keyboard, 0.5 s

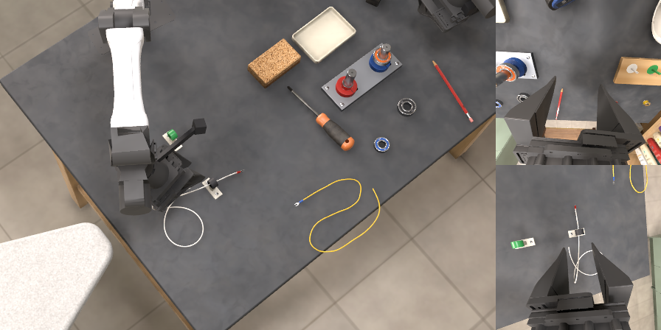R 2 1580 576, 49 87 4, 60 -30 -74, 45. L 536 1588 998, -1 100 0, 86 0 51, 75. Camera 1693, 7 93 35, 100 -7 0

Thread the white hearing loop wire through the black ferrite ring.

esc
